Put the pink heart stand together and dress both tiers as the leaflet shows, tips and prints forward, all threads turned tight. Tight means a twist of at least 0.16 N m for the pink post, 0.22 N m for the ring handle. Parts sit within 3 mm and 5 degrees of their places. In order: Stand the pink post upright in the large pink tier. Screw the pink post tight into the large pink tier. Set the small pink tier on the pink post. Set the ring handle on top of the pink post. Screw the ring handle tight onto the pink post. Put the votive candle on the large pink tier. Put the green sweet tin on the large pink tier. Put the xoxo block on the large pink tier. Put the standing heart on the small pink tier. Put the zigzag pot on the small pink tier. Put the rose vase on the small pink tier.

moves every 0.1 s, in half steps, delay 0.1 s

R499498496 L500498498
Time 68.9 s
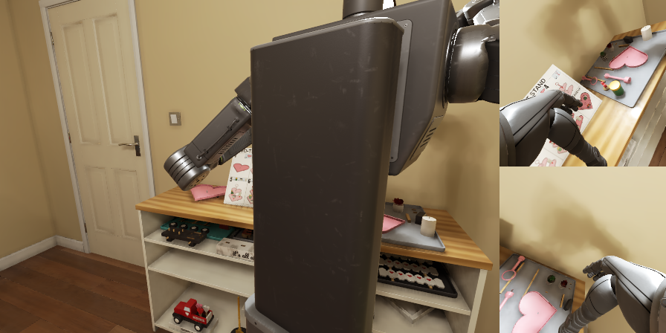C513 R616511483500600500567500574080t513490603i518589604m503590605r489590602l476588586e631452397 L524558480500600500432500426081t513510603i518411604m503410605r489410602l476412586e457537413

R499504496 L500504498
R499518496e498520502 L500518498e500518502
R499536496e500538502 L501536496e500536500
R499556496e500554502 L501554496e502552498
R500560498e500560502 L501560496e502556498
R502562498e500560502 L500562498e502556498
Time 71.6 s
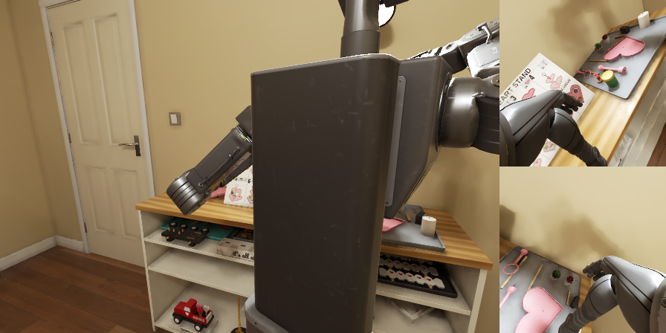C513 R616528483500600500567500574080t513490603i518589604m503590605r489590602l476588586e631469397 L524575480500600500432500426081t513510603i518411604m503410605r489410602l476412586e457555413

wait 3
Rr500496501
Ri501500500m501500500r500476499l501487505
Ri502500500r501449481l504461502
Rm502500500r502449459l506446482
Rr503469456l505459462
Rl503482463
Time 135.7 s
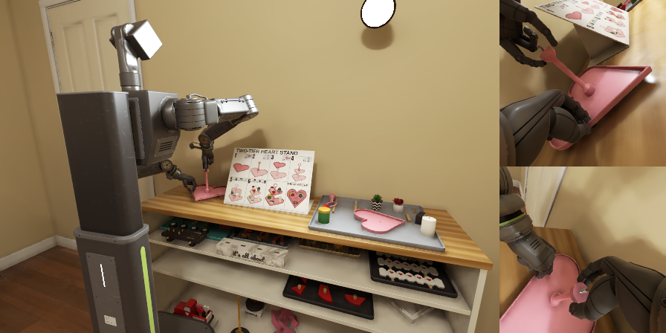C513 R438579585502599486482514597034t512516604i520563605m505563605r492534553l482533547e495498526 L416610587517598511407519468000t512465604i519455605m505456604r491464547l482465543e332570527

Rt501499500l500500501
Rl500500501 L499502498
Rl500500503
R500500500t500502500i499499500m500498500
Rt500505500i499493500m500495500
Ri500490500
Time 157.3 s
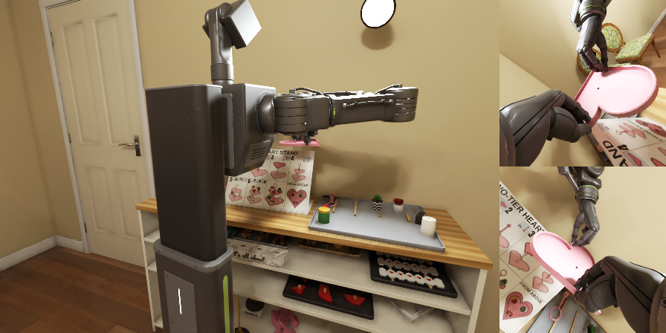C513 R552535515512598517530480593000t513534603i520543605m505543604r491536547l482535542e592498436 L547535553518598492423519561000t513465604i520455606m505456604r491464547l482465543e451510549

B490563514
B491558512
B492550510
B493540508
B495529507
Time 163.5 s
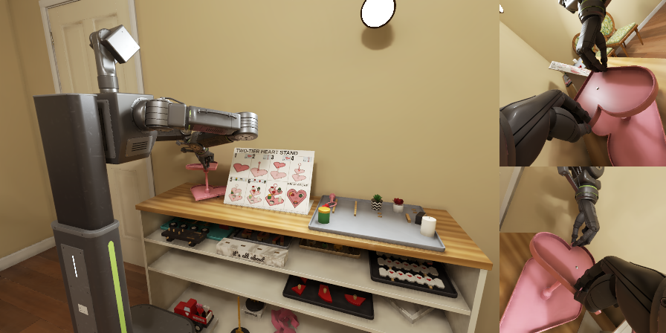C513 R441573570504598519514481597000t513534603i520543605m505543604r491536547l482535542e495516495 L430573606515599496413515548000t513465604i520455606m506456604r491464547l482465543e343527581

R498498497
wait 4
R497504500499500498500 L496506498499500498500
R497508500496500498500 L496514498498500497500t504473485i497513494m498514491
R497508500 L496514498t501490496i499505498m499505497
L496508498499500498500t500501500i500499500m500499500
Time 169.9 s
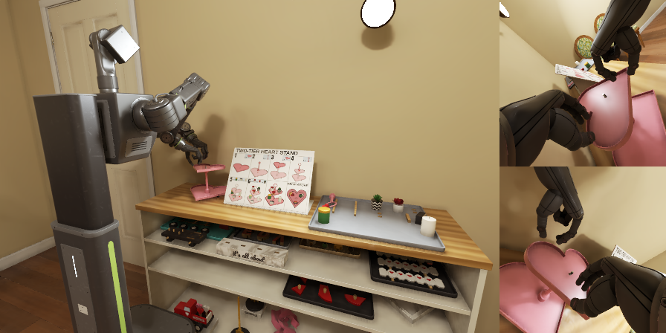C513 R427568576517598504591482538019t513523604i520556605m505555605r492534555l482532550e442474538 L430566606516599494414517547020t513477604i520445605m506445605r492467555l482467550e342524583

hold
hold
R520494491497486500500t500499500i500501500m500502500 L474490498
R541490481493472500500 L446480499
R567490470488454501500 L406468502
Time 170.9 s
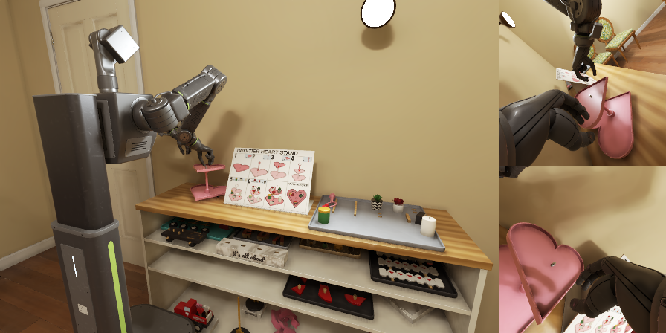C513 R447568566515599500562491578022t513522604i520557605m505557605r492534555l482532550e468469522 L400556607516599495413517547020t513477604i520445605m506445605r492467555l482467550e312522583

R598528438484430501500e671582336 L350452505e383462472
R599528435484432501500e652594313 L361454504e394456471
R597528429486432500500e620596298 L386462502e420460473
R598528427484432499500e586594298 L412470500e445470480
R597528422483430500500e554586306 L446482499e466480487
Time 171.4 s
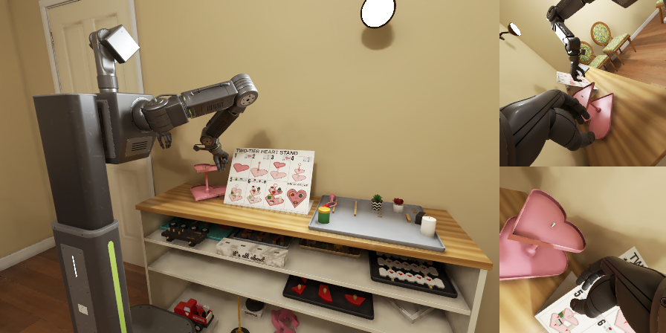C513 R467574554515599495520502598022t513522604i520557605m505557605r492534555l482532550e497486486 L375548608516599495413517547020t513477604i520445605m506445605r492467555l482467550e292515577

R596528421483430500500e527580322
R595526419484430501500e506570342
R592526418484430501500e495566364
R589524415484430501500e487560392
R588524414484428501500e483550414
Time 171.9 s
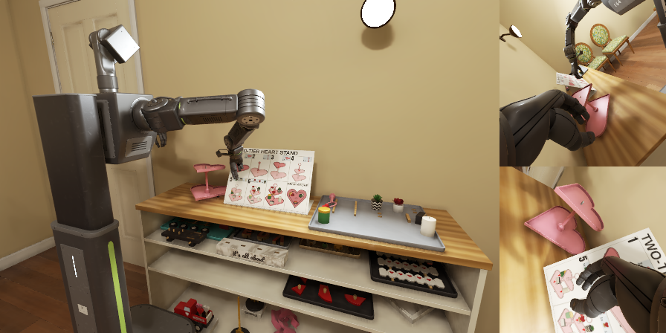C513 R486579538518598490473514595022t513522604i520557605m505557605r492534555l482532550e499501454 L371547608516599494413517547020t513477604i520445605m506445605r492467555l482467550e290513577

R587524412484428501500
R584522411484428501500
R581522414484430501500
R576520417484434501500
R564516431486446500500
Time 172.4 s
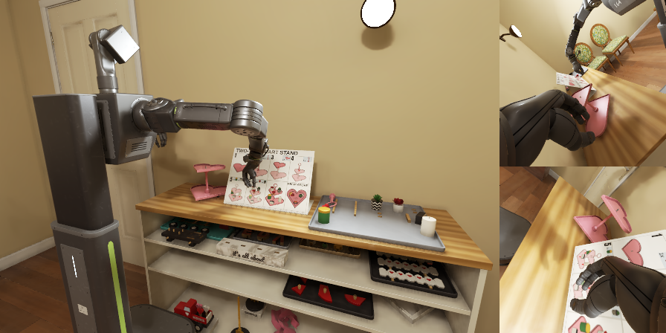C513 R503584520521597489433522570022t513522604i520557605m505557605r492534555l482532550e497507444 L371547608516599494413517547020t513477604i520445605m506445605r492467555l482467550e290513577

R549512448487458499500
R529506468492474499500
hold
hold
hold
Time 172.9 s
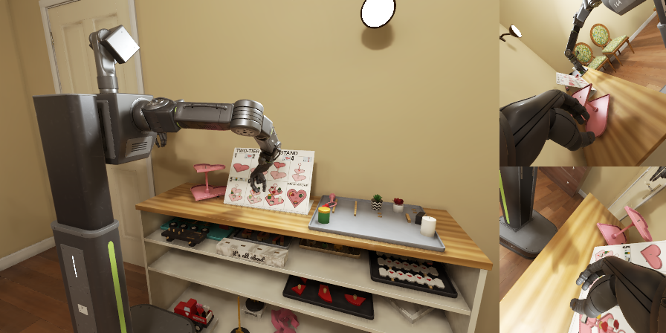C513 R510586514523597489421525555022t513522604i520557605m505557605r492534555l482532550e497506445 L371547608516599494413517547020t513477604i520445605m506445605r492467555l482467550e290513577

hold
hold
hold
L497500500
R497498500
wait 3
B500498501
B499492502
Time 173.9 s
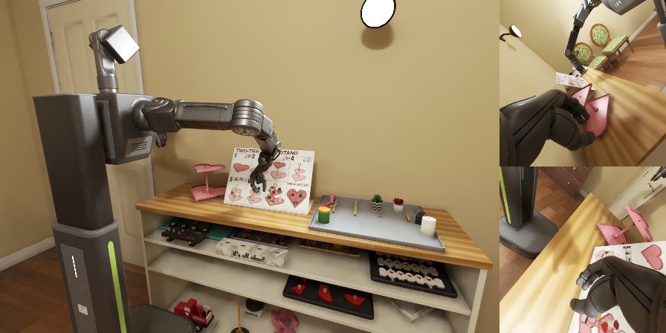C513 R510586514523597488421526555022t513522604i520557605m505557605r492534555l482532550e497506445 L371547609516599494413517547020t513477604i520445605m506445605r492467555l482467550e290513576

R499500498 B498483505
B497474508
B497465511
B496457513
L503498498 B495450515
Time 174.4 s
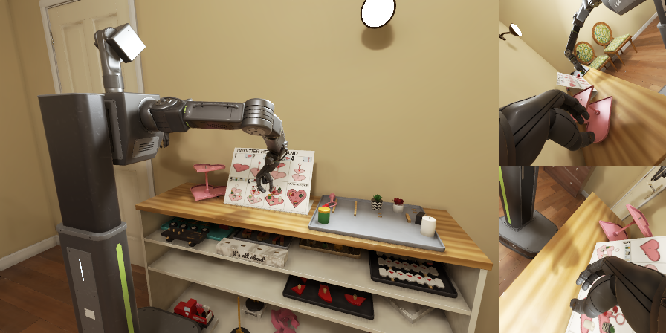C513 R521586512524596489419526553022t513522604i520557605m505557605r492534555l482532550e511506443 L379547602516599494412517544020t513477604i520445605m506445605r492467555l482467550e299513567

B495444516
B495439518
B494435519
B494433520
B494432520
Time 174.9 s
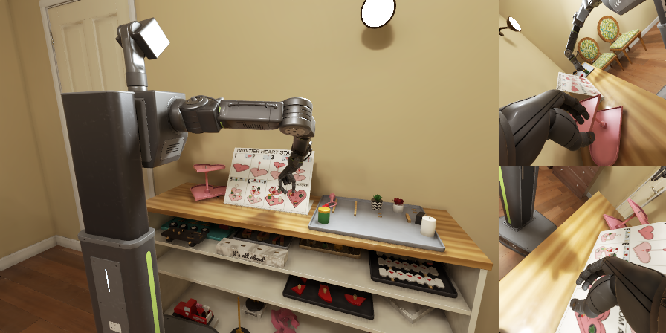C513 R546586507524597491416526547022t513522604i520557605m505557605r492534555l482532550e540506438 L399547588516599495409517539020t513477604i520445605m506445605r492467555l482467550e322513548

B494432521
B494433520
B494435519
B495440518
B495445517
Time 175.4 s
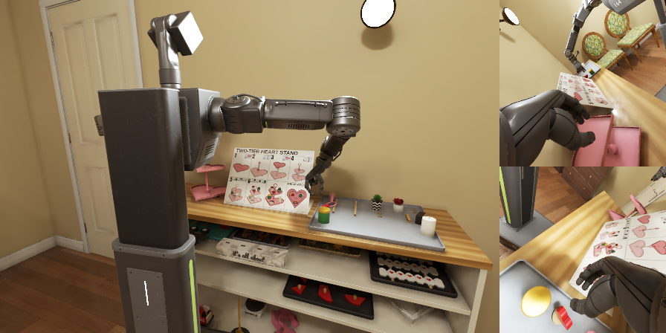C513 R576586504525597493412526541022t513522604i520557605m505557605r492534555l482532550e572506434 L424547573516599497407516532020t513477604i520445605m506445605r492467555l482467550e346513530

B496451515
B496458512
B497467510
B497475507
B498484505
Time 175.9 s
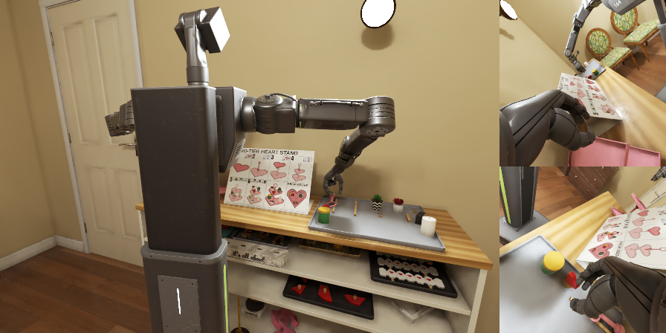C513 R591586503525597494411526538022t513522604i520557605m505557605r492534555l482532550e592506434 L436547567516599497405516528020t513477604i520445605m506445605r492467555l482467550e362513519

hold
hold
hold
hold
hold
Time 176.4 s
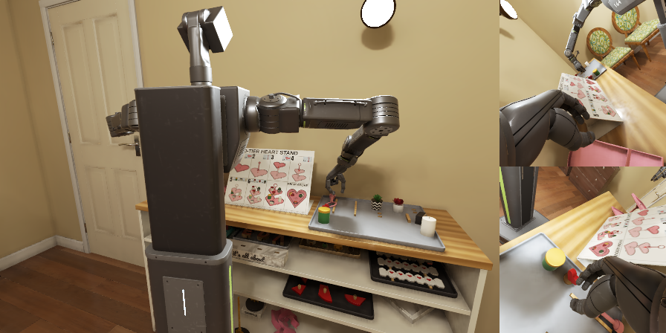C513 R591586503525596494411526537022t513522604i520557605m505557605r492534555l482532550e593506434 L435548567517599497405517528020t513477604i520445605m506445605r492467555l482467550e363513518

hold
R507508527
R512516560e503480588 Le503502501
R521530606e497488640 Le503504501
R526542639e483516666 Le503504501
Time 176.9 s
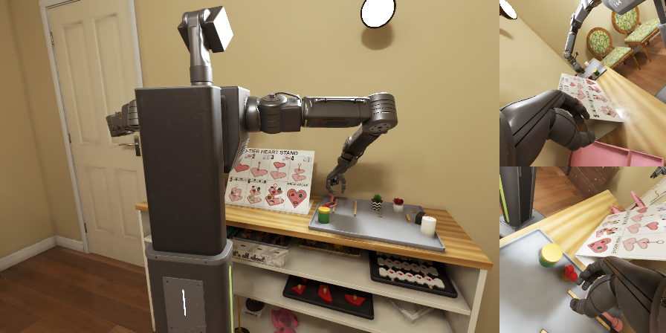C513 R594588510525596493411526537022t513522604i520557605m505557605r492534555l482532550e594504444 L436547566517599498405517528020t513477604i520445605m506445605r492467555l482467550e363514518

R527550656
R524552653
R518542629
R513532597502498499500
R507518558
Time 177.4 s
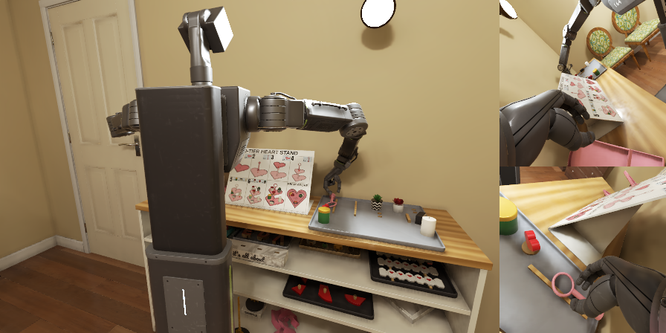C513 R599598538525597493411526537022t513522604i520557605m505557605r492534555l482532550e585513476 L436547567516599497405517528020t513477604i520445605m506445605r492467555l482467550e363514518

R503508527
hold
R500498500502500499500
R499498498
hold
R496508500502500499500
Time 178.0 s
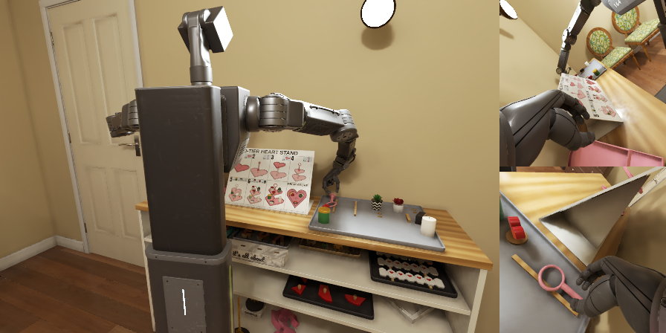C513 R599599542525597494411526537022t513522604i520557605m505557605r492534555l482532550e582516480 L436547567517599497405517528020t513477604i520445605m506445605r492467555l482467550e363514518

R493524499506502498500
R491538499
R493546499506502498500
R496546500
R499542498
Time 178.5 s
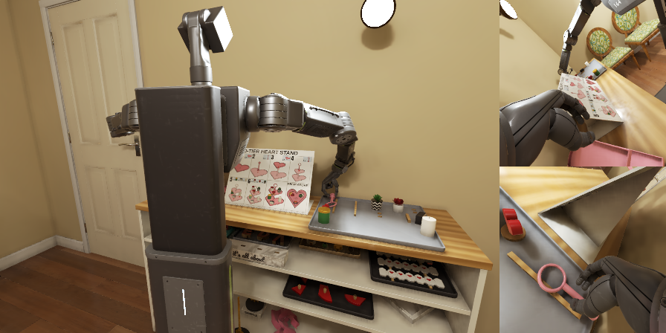C513 R598605542526596496411526538022t513522604i520557605m505557605r492534555l482532550e580520481 L436547567517599497405517528020t513477604i520445605m506445605r492467555l482467550e363514518

R499532498
hold
hold
hold
Rt500505500i500497500m500496500
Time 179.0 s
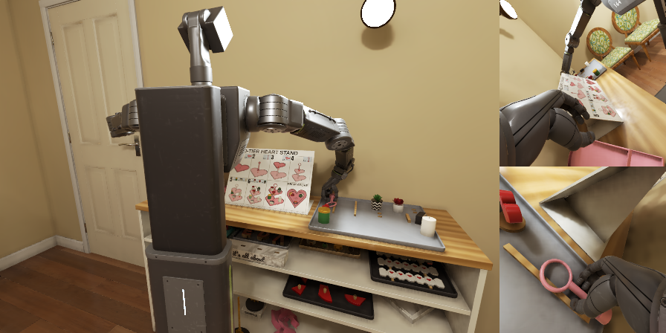C513 R599610542526596496411526538022t513522604i520557605m505557605r492534555l482532550e578524482 L436547567517599497405517528020t513477604i520445605m506445605r492467555l482467550e363514518

hold
Ri500497500m500496500
R497500499t500505500i500496501m500496501
Rt500505500m500496501
Rt500506500i500496500m500495500
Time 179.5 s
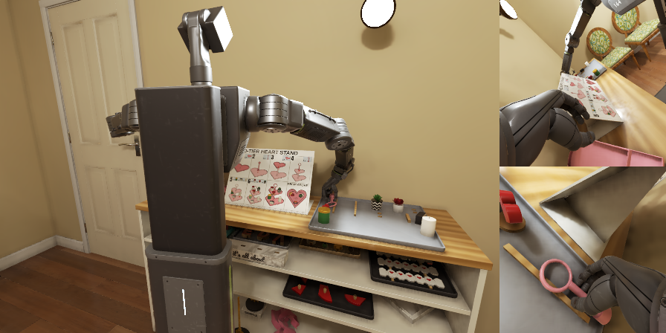C513 R599610542526596496411526538015t513525605i520553606m505552606r492534555l482532550e578524482 L436547567517599497405517528020t513477604i520445605m506445605r492467555l482467550e363514518

Rt500507499i499493499m500494499
Rt500509499m500494499
Rt500506499i500495500m500499500
R498502496t500508498i500500499m500499499
Rt501513496i499498499m500497498r500500498l500501499
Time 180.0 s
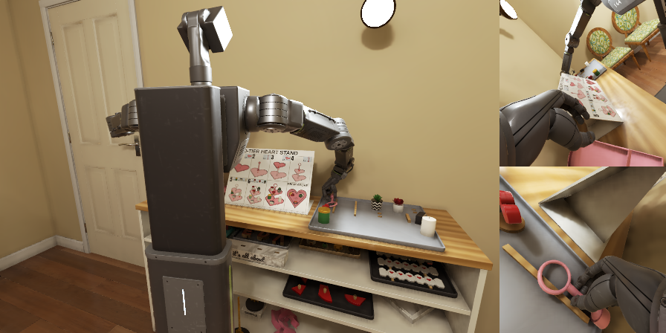C513 R598610543527596496411526538009t513526606i520547606m505548606r492534555l482532550e578524482 L436547567517599497405517528020t513477604i520445605m506445605r492467555l482467550e363514518

Rt501518494i498496498m500494497l500500498
Rt501517494i499495498r500500497
Ri499494498m499493497l501500498
Rr500500498l501501498
Rr500500498
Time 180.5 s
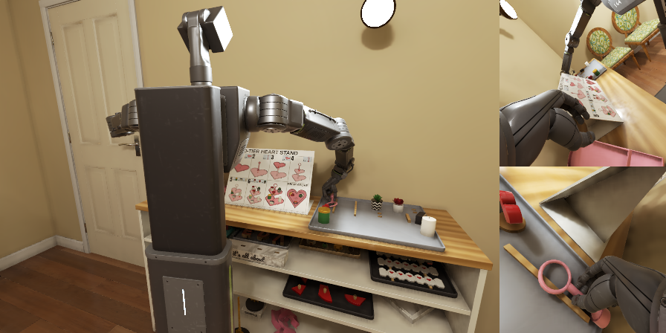C513 R599610542527596496411526538007t513528605i520548605m505547605r492534552l482533547e578524482 L436547567517599497405517528020t513477604i520445605m506445605r492467555l482467550e363514518

Rm500494497r500500498l500500498
hold
Rt501512497i499496499m500496498r500500498l500500499
Rt500504499i500499499m499498499r500501500
Rt500499500i500501500m499500500r500500501l500500501
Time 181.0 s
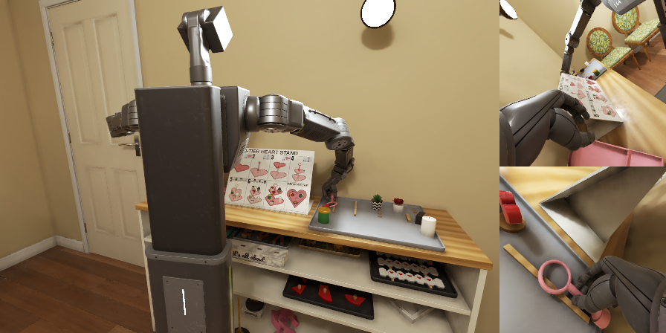C513 R598610542527596496411526538008t512527605i520548605m505548605r492534550l482533545e578524482 L436547567517599497405517528020t513477604i520445605m506445605r492467555l482467550e363514518

Rt500499500i500501500m500501500
Rt500498500i500502500m500502500
Rt500498500i500503500m500503500
Rt500495500i500505500m500506500r500500501l501500501
Rt500496499r500500502
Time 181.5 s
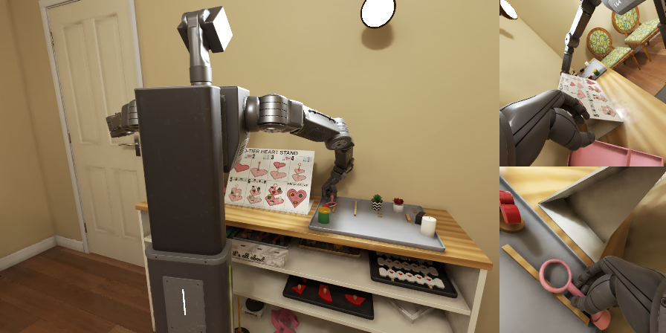C513 R598610543526596496411526538014t513525605i520552605m505551605r492533551l482533546e578524482 L436547567517599497405517528020t513477604i520445605m506445605r492467555l482467550e363514518

Rr500501503l500500502
Rl500500502
Rr500500502l500500502
hold
Rr500500501l500500501
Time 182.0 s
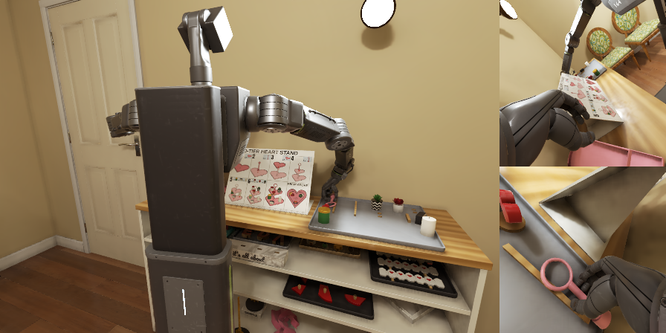C513 R598610542526596496411526538020t512522604i520554605m505555606r492534555l482533549e578524482 L436547567517599497405517528020t513477604i520445605m506445605r492467555l482467550e363514518

Rt500500501l500500501
Rm500499499
Rt501505499i500497499m500497499
Rt500502500i500501500m501500500
R499500498500504500500i500501500m500501500
R497500499500508500500t500501500
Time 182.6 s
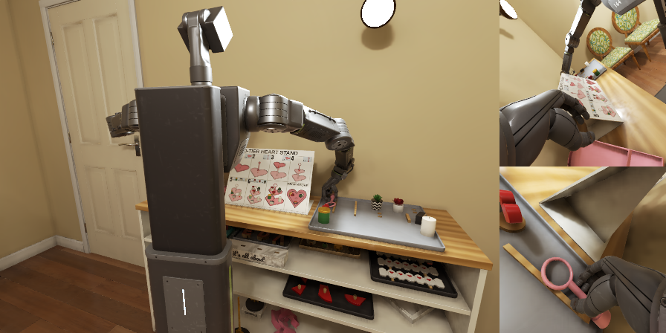C513 R598610542526596496411526538017t513524604i520554605m505553605r492534555l482533550e578524482 L436547567517599497405517528020t513477604i520445605m506445605r492467555l482467550e363514518

R498500496500512500500m500501500
R498502496500514500500
R498502496500512500500t501502500
hold
hold
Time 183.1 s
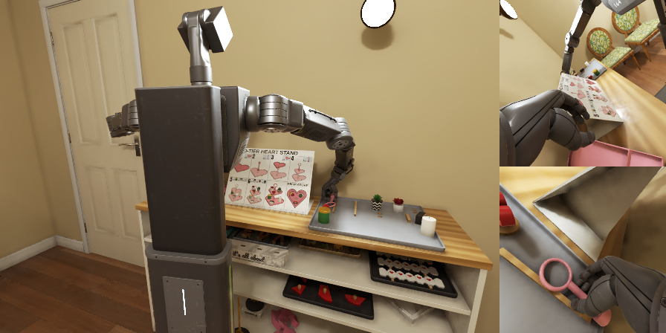C513 R598610542526596494414526545019t511523605i520555605m505555605r492534555l482533550e579523481 L436547567517599497405517528020t513477604i520445605m506445605r492467555l482467550e363514518

Rt503503500
Rt502507500i500495500m500496500
hold
Rt501508499i500495500m500495500
Rt501509499i500495500m500495500
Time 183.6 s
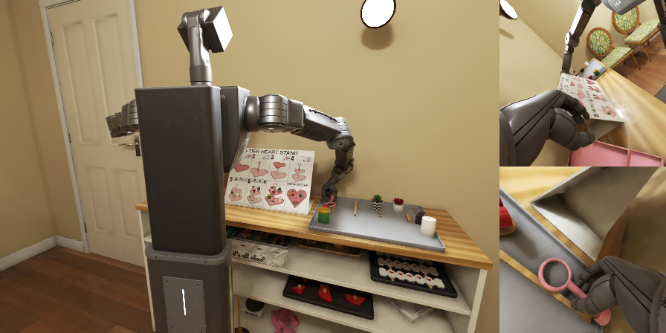C513 R598610542526596494415526546015t511524606i520551605m505551605r492534555l482533550e579523481 L436547567517599497405517528020t513477604i520445605m506445605r492467555l482467550e363514518

Rt502510499i500495500m500495500
Ri500494500m500495500
Rt502511499i500494500m500495500
Rt502510497i499498499m500499499
Rt502515496i499497498m499497498r500500498l500500499
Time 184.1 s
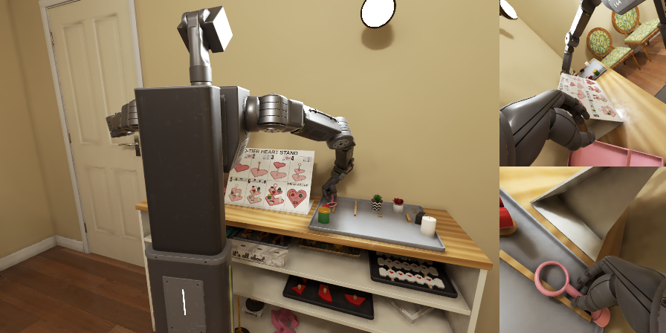C513 R598610542526596494415526546009t511525607i521546607m506546606r492534555l482533550e579523481 L436547567517599497405517528020t513477604i520445605m506445605r492467555l482467550e363514518

Rt503520493i498495496m499496496l500500498
Ri499496497r500500497l501500498
Rt503522494i499493497m500494498l501500498
Rt503521494r500500498l501501498
Rr500500498l500500498
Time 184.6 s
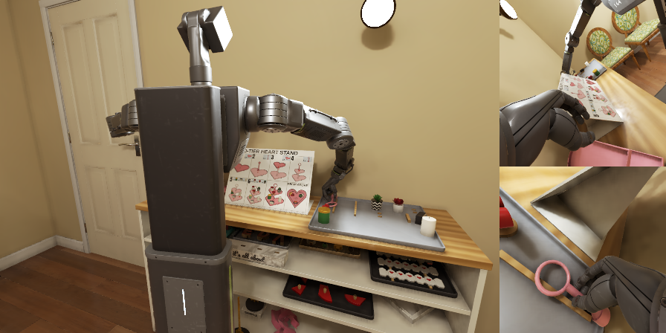C513 R598610542526596494415526546007t511526606i521546606m505546605r492534552l483533547e579523481 L436547567517599497405517528020t513477604i520445605m506445605r492467555l482467550e363514518

hold
Rr500500498l500500498
Rt502516496i498494498m500495498
Rt501505499i499498499m500498499r500501500l500501500
Rt500499500i500501500m500501500r500500501l500500501
Rt500499500i500502500m500502500
